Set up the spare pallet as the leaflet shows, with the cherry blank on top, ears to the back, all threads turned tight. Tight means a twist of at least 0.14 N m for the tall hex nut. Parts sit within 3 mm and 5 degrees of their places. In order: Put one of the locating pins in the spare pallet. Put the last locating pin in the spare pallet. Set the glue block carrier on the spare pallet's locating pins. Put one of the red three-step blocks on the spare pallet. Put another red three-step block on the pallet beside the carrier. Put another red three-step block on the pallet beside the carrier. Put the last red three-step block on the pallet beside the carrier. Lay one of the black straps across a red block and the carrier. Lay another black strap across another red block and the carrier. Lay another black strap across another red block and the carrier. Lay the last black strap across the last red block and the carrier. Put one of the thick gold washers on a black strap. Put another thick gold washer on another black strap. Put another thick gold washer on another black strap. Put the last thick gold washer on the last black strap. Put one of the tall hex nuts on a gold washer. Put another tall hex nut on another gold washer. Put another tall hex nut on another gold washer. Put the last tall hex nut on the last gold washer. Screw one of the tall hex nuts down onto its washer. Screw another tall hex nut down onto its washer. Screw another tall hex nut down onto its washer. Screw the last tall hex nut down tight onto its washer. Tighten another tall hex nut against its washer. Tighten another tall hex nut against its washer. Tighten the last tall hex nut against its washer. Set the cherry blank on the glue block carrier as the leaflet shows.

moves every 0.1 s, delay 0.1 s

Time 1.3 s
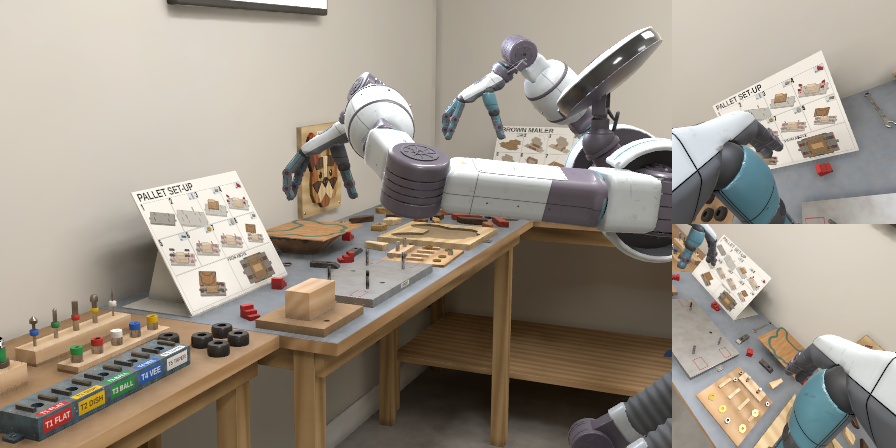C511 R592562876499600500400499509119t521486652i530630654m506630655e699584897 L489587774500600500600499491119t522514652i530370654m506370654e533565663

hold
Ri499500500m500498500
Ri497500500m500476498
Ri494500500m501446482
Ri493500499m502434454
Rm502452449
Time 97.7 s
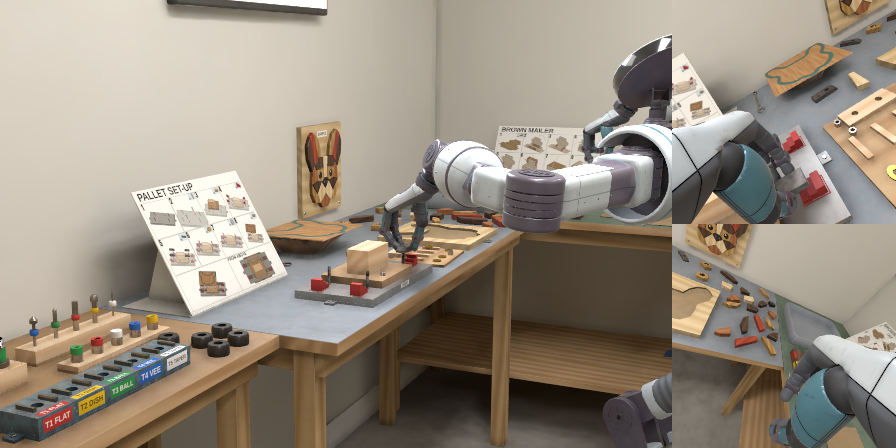C511 R701591959500600500436500577014t522534653i523582655m508555593e830568942 L542628817506600506590497457019t521461652i534421655m508422653e594579691

L500505500
L500507500
L500507500
L500505500
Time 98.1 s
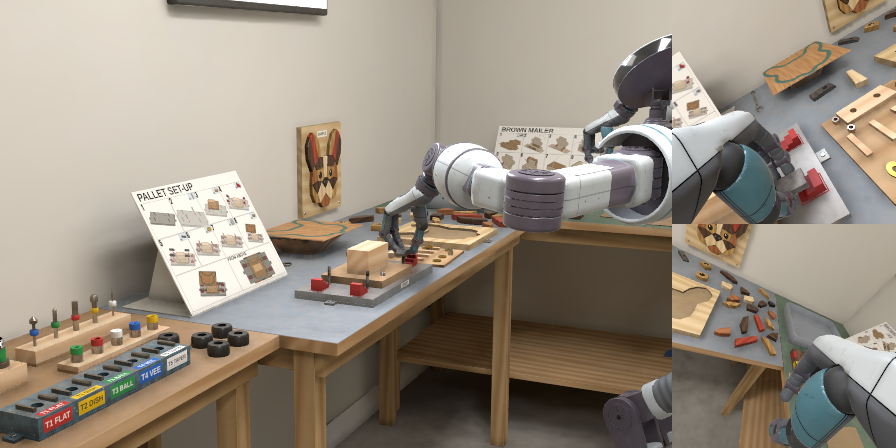C511 R701591959500600500436500577014t522534653i523582655m508555593e830568942 L542630817506600506590497456019t520461652i534422655m509422654e594579691

L500504500
L500504500
L500505500
L500505500
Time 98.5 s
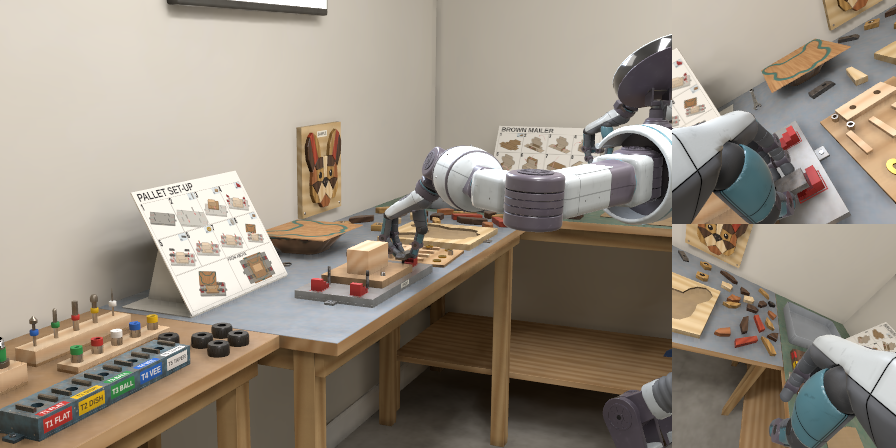C511 R701591959500600500436500577014t522534653i523582655m508555593e830568942 L542632817506600506590497456019t520461652i533422655m509422654e594579691

L500505500
L501503500
hold
hold
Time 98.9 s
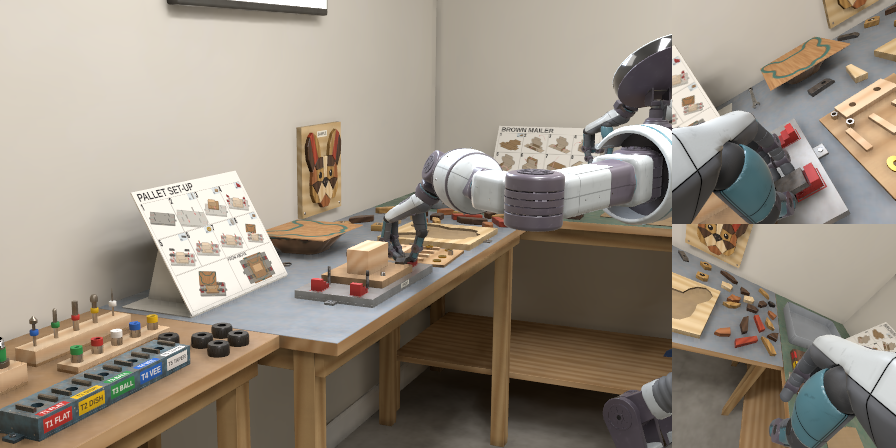C511 R701591959500600500436500577014t522534653i523582655m508555593e830568942 L542634817506600506590498456019t520461652i533422654m509422654e595579691

L500501500
hold
Lt502493499i500504499m500504499
Lt500499500i500500501m500501500
Lt500501500i500499500m500499500
hold
L500497500t500501499i500499499m500499499
L500488500t500501500i500499500m500499500
L497480505500501500500t500504500i500496500m500496500
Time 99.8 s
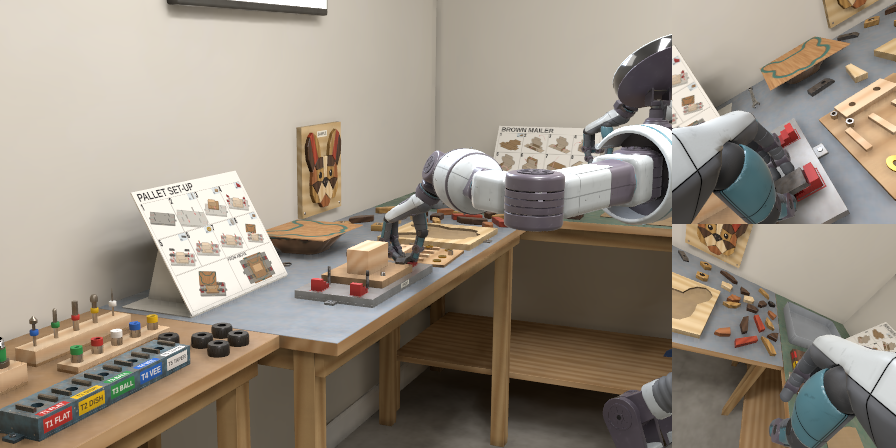C511 R701591959500600500436500577014t522534653i523582655m508555593e830568942 L542634817506600506590497456023t520463652i534420655m509420654e594579691

L492479515500503500500t500503500
L485484528499511500500t501503500
L478489541499522501500
L474494547499531502500t501501501
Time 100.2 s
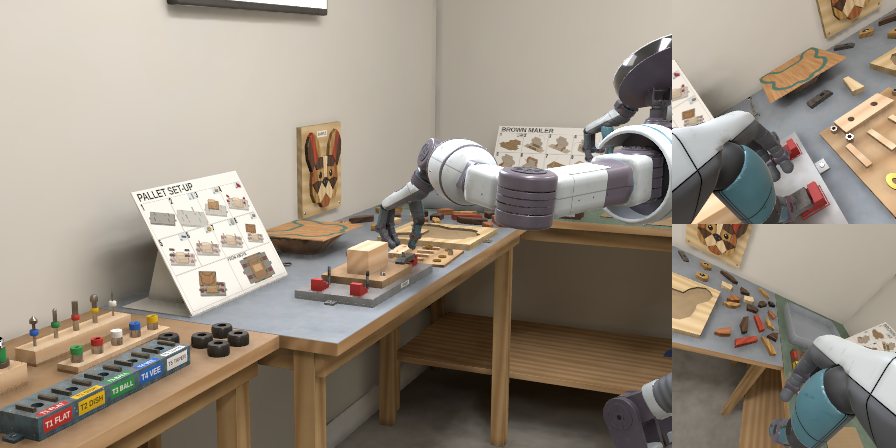C511 R701591959500600500436500577014t522534653i523582655m508555593e830568942 L539626823506600506587497450030t520467652i534417655m509417654e589578696

L474496547499535502500t501501501
L475499545499536502500
L475500545500537502500
L475502545501537503500e469499548
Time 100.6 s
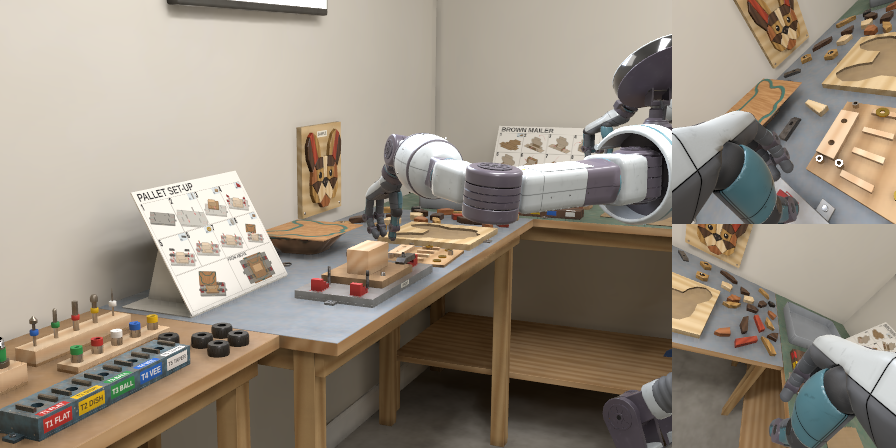C511 R701591959500600500436500577014t522534653i523582655m508555593e830568942 L530624840506600501559497420031t521468653i534416655m509416654e575578712

L475504545501536503500e470497553
L476506545501536503500e471498559
L476508545501536503500
L477512543501533502500
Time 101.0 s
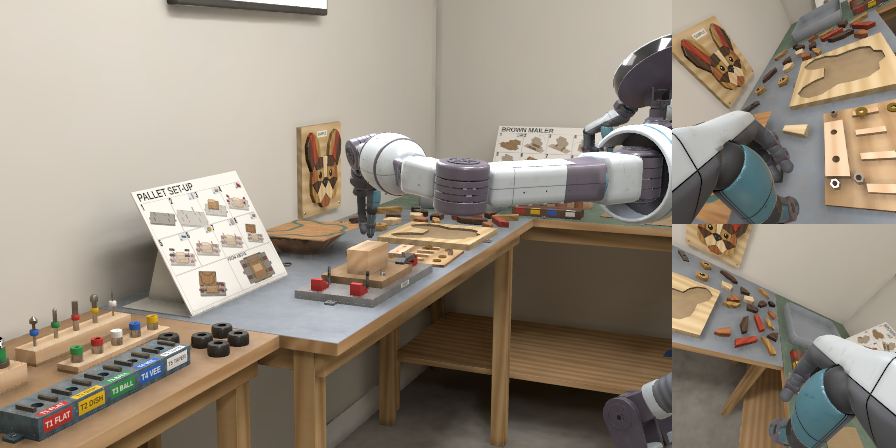C511 R701591959500600500436500577014t522534653i523582655m508555593e830568942 L518626860503600499505499400032t521468653i534416655m509416654e563578734

L478518541500525502500
L483522531500516502500
L491520516500507501500
L497513504e499501506
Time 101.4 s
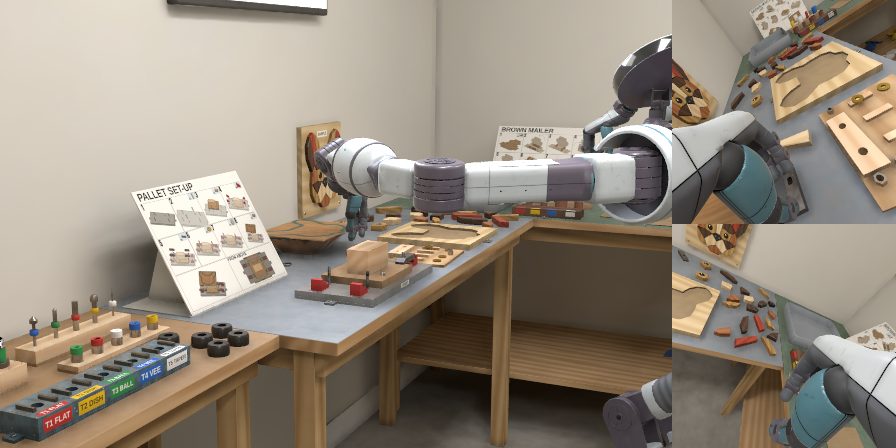C511 R701591959500600500436500577014t522534653i523582655m508555593e830568942 L509632877501600500467500405032t521468653i534416655m509416654e555581759

L500505499
L500500499
hold
hold
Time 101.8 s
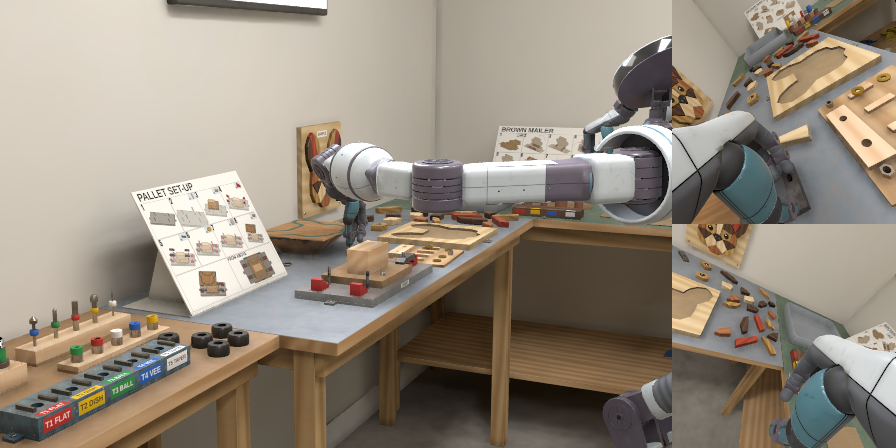C511 R701591959500600500436500577014t522534653i523582655m508555593e830569942 L509635878500600500466500406032t521468653i534416655m509416654e555582761

L500500500500501500500t500496500i500503500m500503500
Lt500494500i500505500m500505500
L500500500i500505500
Lt500495500i500505500m500505500
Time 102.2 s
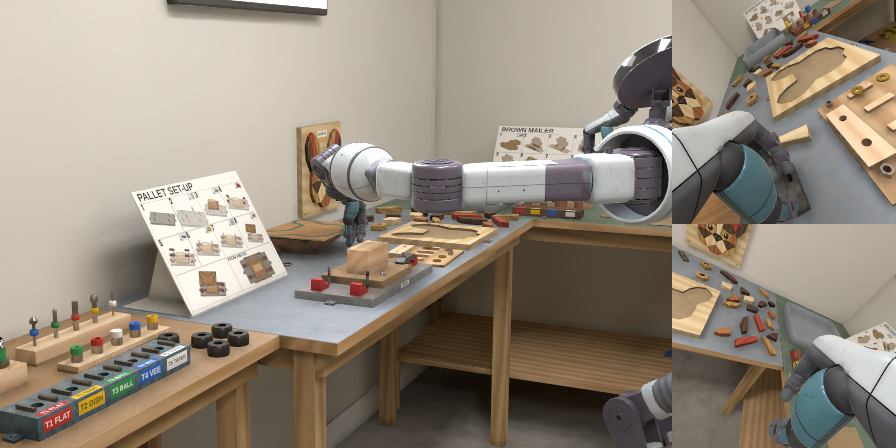C511 R701591959500600500436500577014t522534653i523582655m508555593e830569942 L509635878500600500465500406026t521465653i534419655m509419654e555582761

L500503500500499500500t500496500i500505500m500505500
L500506499t500496500i500505500m500505500
L499510499t500495500i500505500m500505500
L499511500t500495500i500505500m500505500
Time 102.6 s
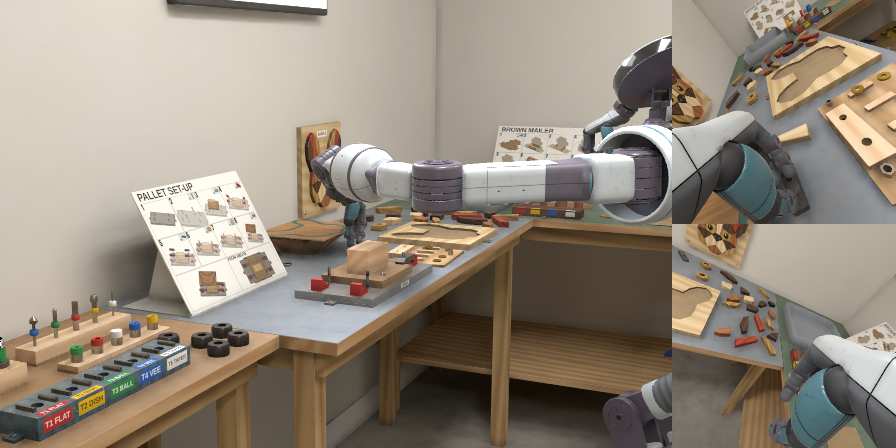C511 R701591959500600500436500577014t522534653i523582655m508555593e830569942 L509637878500600500466500406014t521460653i534425655m509425654e555582761

L500510500t500495500i500505500m500505500
L500506500t500495500i500506500m500505500
L500506500t500495500i500506500m500505500
Lt500494500m500505500
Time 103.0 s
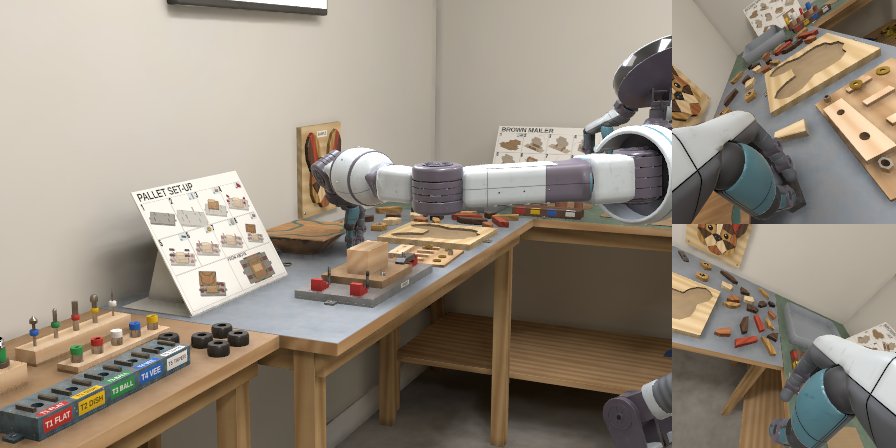C511 R701591959500600500436500577014t522534653i523582655m508555593e830569942 L508639877500600500466500406003t521455654i534431655m509431655e555583761

Lt501495498i499503499m500502499
Lt501487496i499506498m500505498
Lt502482494i498508497m499507497
L501505501t502481494i498508497m499508497
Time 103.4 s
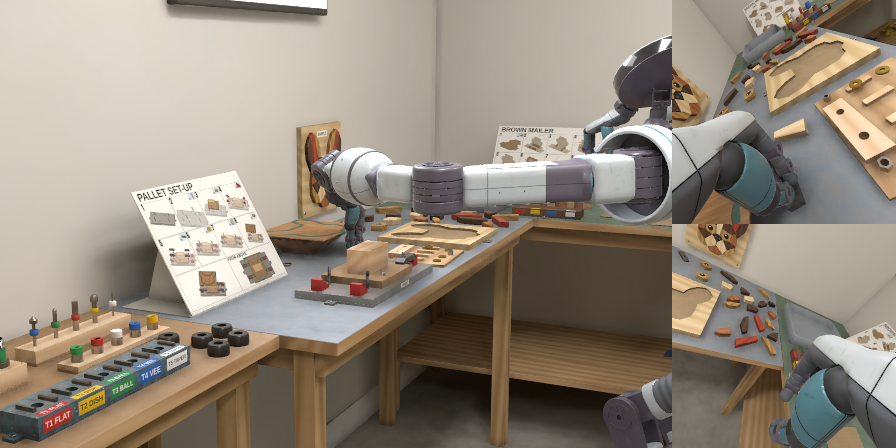C511 R701591959500600500436500577014t522534653i523582655m508555593e830569942 L508639877500600499466499406000t521450653i533437654m509436654e555583761

L505505499
L509505496t502485494
L513505494t502488496i499505498m500505497
L515505493
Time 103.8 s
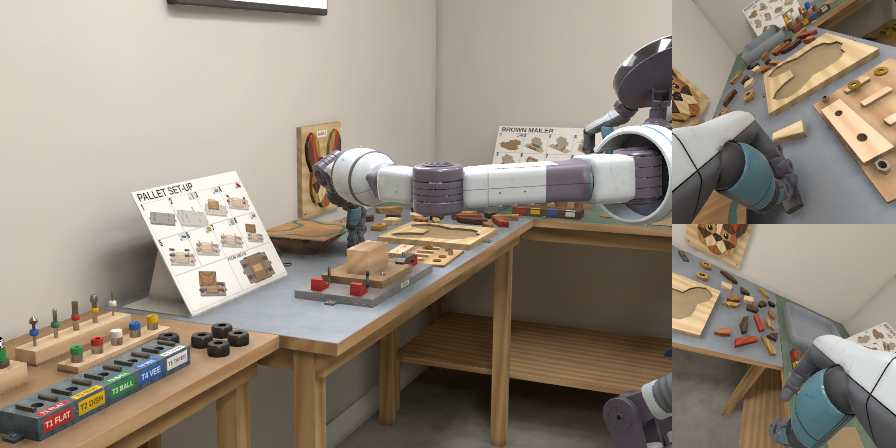C511 R701591959500600500436500577014t522534653i523582655m508555593e830569942 L510640877500600500466500406000t520447652i533437654m508437654e555583759

L513504493t502487495i498506498m500506497
L510503494m499505498
L506502497t502487495
L503500499
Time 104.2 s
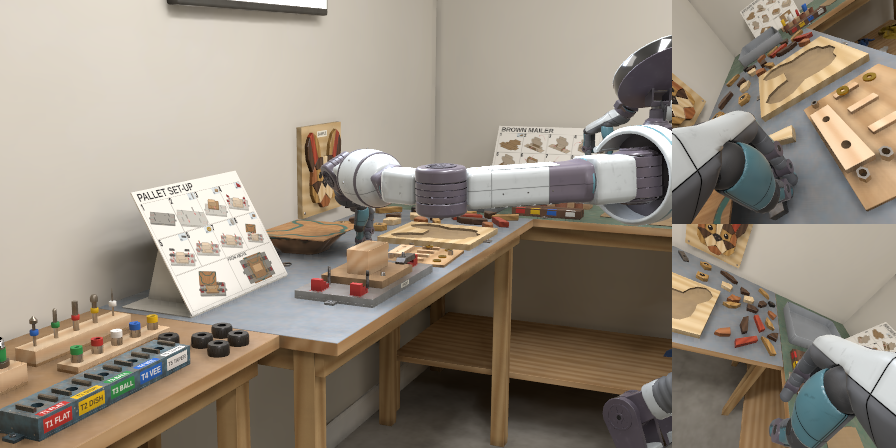C511 R701591959500600500436500577014t522534653i523582655m508555593e830569942 L515640875500600500466500406000t521447653i533437654m509437653e556584754

L500493499t502486495i499507497m500505497
L500486500e500492500
L500488500i499506497m500505497e500493500
Li498506497m499506497
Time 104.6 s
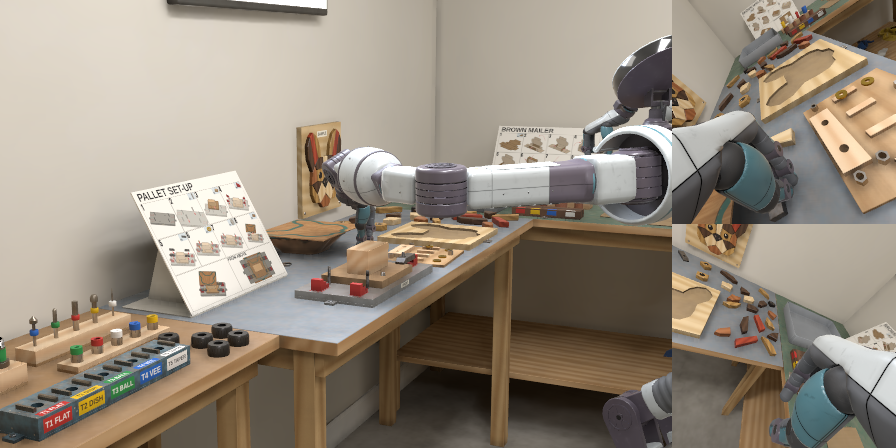C511 R701591959500600500436500577014t522534653i523582655m508555593e830568942 L516638874500600500466500406000t521447652i534437654m509437653e556582754

Lt501491497i498504499m499503499
Lt501499499i500501500m500500501
L500500500500501500500t501500500i501500500m500499501
L500498500500506500500t500505500i501495500m500494500
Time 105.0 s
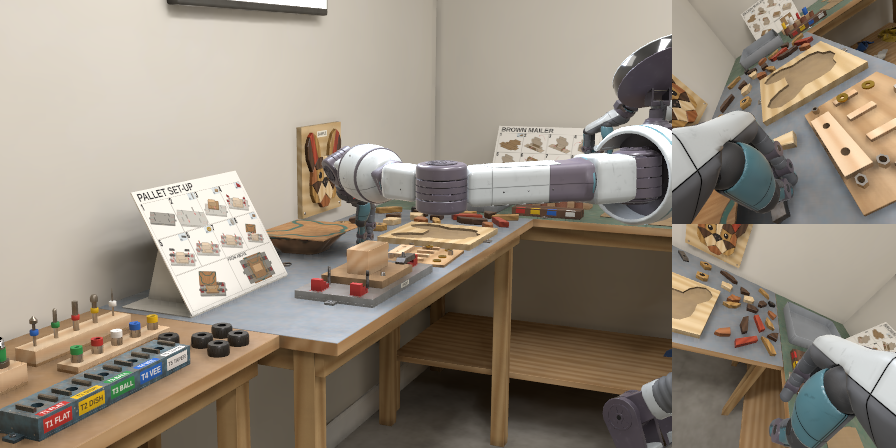C511 R701591959500600500436500577014t522534653i523582655m508555593e830568942 L516636874500600500466500406000t521448653i534436655m508436654e556582754

L501496501500514500500t500515501i501486502m500485501
L501496502500523500500t500521501i500480501m500484500
L501496503500531500500t500518500i499484499m500483500
L501497503499535500500t500509500i499490499e494499541
